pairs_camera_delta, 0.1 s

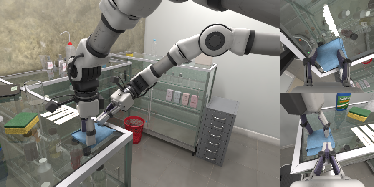R -138 94 625, -64 64 -43, -71 -28 64, 0. L -165 129 556, -8 91 41, -47 -40 78, 60. Camera 1346, 5 -93 -36

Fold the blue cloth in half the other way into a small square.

R: position x=-2 y=+10 z=+3 rotation rx=+0.3 ry=-0.1 rz=+0.2 | L: position x=+0 y=+2 z=+1 rotation rx=-0.1 ry=+0.2 rz=+0.0
